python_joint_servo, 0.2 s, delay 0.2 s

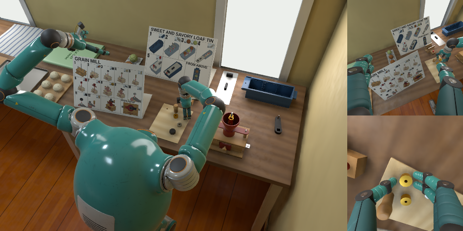R joints 106 21 -100 64 -74 69 21, 528 23 28, -1 0 -100, -77 -63 1, 32, tips 0 -25 145, 12 24 146, -12 24 146. L joints 95 131 -30 122 -62 75 -74, 341 366 512, 79 -7 -61, -22 -96 -18, 126, tips 0 75 145, 12 -74 147, -12 -74 147. Torso joints 464. Base. Camera -409 -516 1338, 53 35 -77, 51 -86 -4
right.servo_j([1.854, 0.375, -1.745, 1.116, -1.289, 1.198, 0.371])
right.gripper.move(0.032)
right.move_thumb(0.000, -0.025, 0.145)
right.move_index(0.012, 0.024, 0.146)
right.move_middle(-0.012, 0.024, 0.146)
left.servo_j([1.660, 2.284, -0.531, 2.136, -1.079, 1.314, -1.288])
left.gripper.move(0.126)
left.move_thumb(0.000, 0.075, 0.145)
left.move_index(0.012, -0.074, 0.147)
left.move_middle(-0.012, -0.074, 0.147)
torso.move(0.464)
base.move(0.000, 0.000, 0.000)

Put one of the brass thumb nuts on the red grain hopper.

right.servo_j([1.852, 0.373, -1.746, 1.115, -1.291, 1.195, 0.372])
right.gripper.move(0.020)
right.move_thumb(0.000, -0.019, 0.145)
right.move_index(0.012, 0.016, 0.146)
right.move_middle(-0.012, 0.018, 0.146)
